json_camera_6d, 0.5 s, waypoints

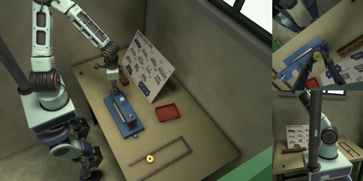R -123 -16 1184, -2 60 80, -15 -79 59, 34. Base. Camera 1099, 2 -60 -80
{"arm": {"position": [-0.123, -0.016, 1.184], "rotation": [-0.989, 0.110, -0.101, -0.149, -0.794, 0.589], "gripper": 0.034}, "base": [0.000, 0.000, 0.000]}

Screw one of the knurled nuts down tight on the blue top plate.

{"arm": {"position": [-0.123, -0.016, 1.184], "rotation": [-0.611, -0.639, 0.467, 0.791, -0.482, 0.376], "gripper": 0.000}, "base": [0.000, 0.000, 0.000]}
